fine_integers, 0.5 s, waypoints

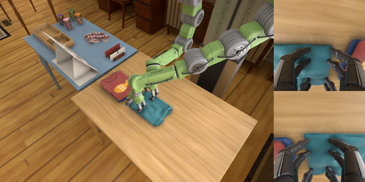R 385 -201 31, 9 -4 -100, -4 100 -4, 50, tips 19 -34 147, 18 32 146, -18 33 147, -18 -33 146. L 504 -199 32, -3 -11 -99, 5 -99 10, 50, tips 19 35 146, 18 -32 146, -18 -32 146, -18 29 146. Base. Camera 934 279 972, -43 -46 -78, -70 71 -4
38469,-20068,3138,-614,30536,-624,5000,1891,-3444,14652,1842,3156,14641,-1842,3258,14657,-1842,-3287,14623,50394,-19898,3234,30354,755,-553,5042,1887,3471,14609,1842,-3171,14646,-1842,-3170,14605,-1842,2856,14650,0,0,0

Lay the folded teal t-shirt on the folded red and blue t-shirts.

38185,-20198,4704,-613,30664,-236,2094,1856,-2472,14439,1842,2242,14228,-1842,2199,14248,-1842,-2032,14270,50328,-19942,4824,30459,677,-731,5284,1842,3476,14635,1842,-3420,14627,-1842,-3504,14653,-1842,3351,14636,12,11,2
